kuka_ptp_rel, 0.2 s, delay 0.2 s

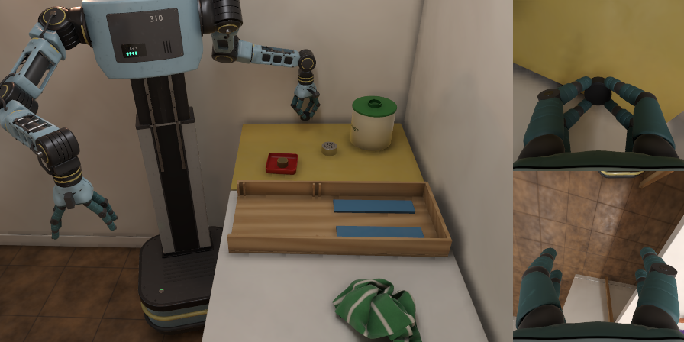R joints 58 30 -59 74 60 -94 -54, 551 -195 220, 0 0 -100, 0 100 0, 112, tips 19 -66 131, 19 66 131, -19 66 131, -19 -66 131. L joints -51 -3 77 93 49 -79 22, -117 546 81, 0 1 -100, 24 -97 -1, 16, tips 19 15 130, 19 -17 131, -19 -18 130, -19 16 130. Torso joints 823. Base. Camera 1435 85 928, -81 13 -57, 19 98 -4

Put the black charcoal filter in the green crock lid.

L: PTP_REL {A1 0.88, A2 5.90, A3 2.82, A4 -0.91, A5 0.20, A6 -5.53, A7 0.37}
L: GRIP(1.1)
